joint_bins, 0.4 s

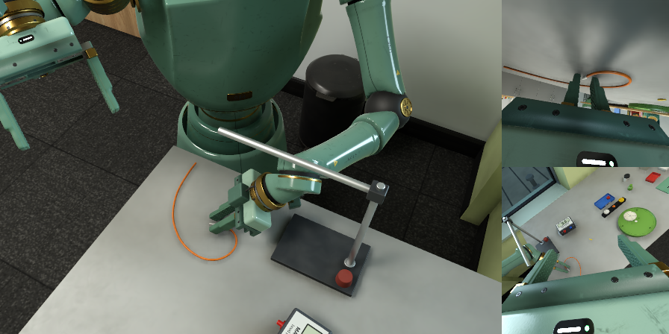R joints 62 74 -6 139 114 -100 -112, 476 -284 351, 74 29 -60, 35 -94 -2, 110. L joints 56 12 -59 92 93 -80 -19, 465 -105 16, -12 -71 -70, 99 -16 0, 19. Torso joints 185. Camera 917 -136 772, -60 13 -79, 21 98 0

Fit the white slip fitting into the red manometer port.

129 128 128 128 128 128 128 255 128 128 128 127 128 128 128 28 128
